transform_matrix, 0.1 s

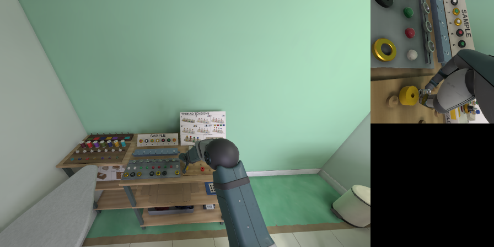R 657 224 35, 28 -25 -93, 67 74 0, 3, tips 15 33 124, 16 57 125, 6 44 69. Camera 30 180 764, 85 7 -52, 8 -100 0
matrix: -0.686 0.672 0.280 0.657 0.621 0.741 -0.255 0.224 -0.378 -0.001 -0.926 0.035; gripper: 0.003; thumb: 0.015 0.033 0.124; index: 0.016 0.057 0.125; middle: 0.006 0.044 0.069

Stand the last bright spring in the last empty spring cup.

matrix: -0.688 0.670 0.279 0.658 0.621 0.742 -0.252 0.223 -0.376 0.000 -0.927 0.044; gripper: 0.000; thumb: 0.016 0.040 0.122; index: 0.017 0.050 0.123; middle: 0.006 0.044 0.066
